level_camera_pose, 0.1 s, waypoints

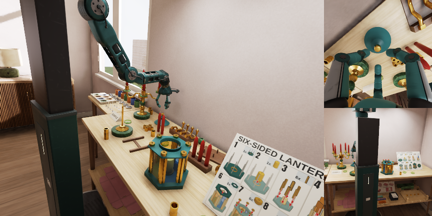R 50 395 1198, 0 100 0, -44 0 -90, 44, tips 0 -30 152, 26 15 153, -26 15 153. Base. Camera 544, 3 33 95, 100 -9 0
R513599550500600500456500410044t500500500i500500500m500500500 B500500500

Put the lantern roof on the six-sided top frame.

R513602550501600500455500410044t500502500 B501500500
